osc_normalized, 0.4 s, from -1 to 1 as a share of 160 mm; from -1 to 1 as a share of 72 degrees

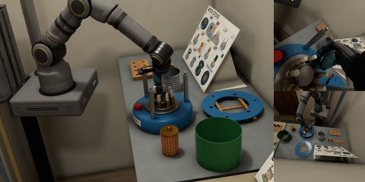R 469 4 110, 0 1 -100, -17 99 1, 18, tips 13 22 104, 20 52 105, 6 53 105. Base. Camera 613 -1189 734, -17 87 -46, 99 14 -10

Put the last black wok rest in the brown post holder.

[0.000, 0.001, 0.023, 0.000, 0.000, 0.000, 0.93, 0.000, 0.013, -0.006, 0.001, -0.008, 0.001, -0.002, -0.008, -0.001, 0.000, 0.000, 0.000]
